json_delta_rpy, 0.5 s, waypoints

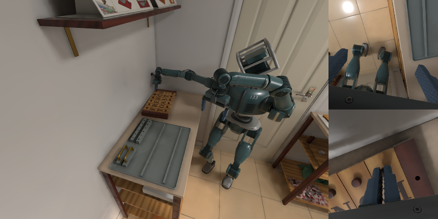R 169 -822 79, 6 -18 -98, -95 -31 0, 5. L 480 -34 359, 0 0 -100, 0 -100 0, 110. Base. Camera 1099 212 854, -57 -56 -60, -70 72 -1

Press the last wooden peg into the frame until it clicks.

{"right": {"position": {"x": -0.5, "y": 0.3, "z": -16.4}, "rotation": {"roll": 0.1, "pitch": -0.2, "yaw": 0.0}, "grip": 0.07}, "left": {"position": {"x": -0.1, "y": 0.1, "z": 0.1}}, "base": {"forward": 0.1, "left": 0.1, "turn_left": 0.0}}
